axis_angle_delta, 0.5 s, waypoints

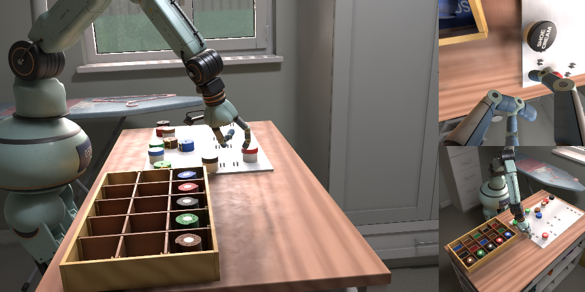R 545 -176 102, 25 18 -95, 57 77 29, 57, tips 0 28 103, 36 20 147, -35 20 147. Base. Camera 442 -1333 475, 6 95 -30, 100 -8 -4

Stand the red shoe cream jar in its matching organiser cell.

position: 6.8 8.8 -0.3; rotation: -0.13 -0.60 0.79 4.4; gripper: 5.8; thumb: 0.0 0.0 0.1; index: 0.0 0.0 0.0; middle: 0.0 0.0 0.0
